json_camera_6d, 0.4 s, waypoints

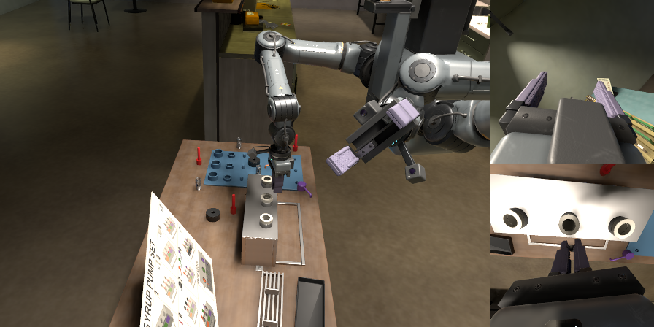R 106 80 1365, -3 85 53, -20 -53 83, 12. L 160 -28 543, -52 24 -82, -61 58 55, 94. Base. Camera 1748, 3 -85 -53
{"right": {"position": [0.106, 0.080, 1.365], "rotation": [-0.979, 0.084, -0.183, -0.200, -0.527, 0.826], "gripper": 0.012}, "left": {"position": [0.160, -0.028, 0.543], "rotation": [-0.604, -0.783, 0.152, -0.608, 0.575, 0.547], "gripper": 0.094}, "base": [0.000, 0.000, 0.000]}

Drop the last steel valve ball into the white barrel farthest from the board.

{"right": {"position": [0.076, 0.128, 1.291], "rotation": [-0.982, 0.075, -0.175, -0.188, -0.529, 0.828], "gripper": 0.009}, "left": {"position": [0.160, -0.029, 0.543], "rotation": [-0.610, -0.777, 0.155, -0.600, 0.581, 0.549], "gripper": 0.094}, "base": [0.000, -0.001, 0.000]}
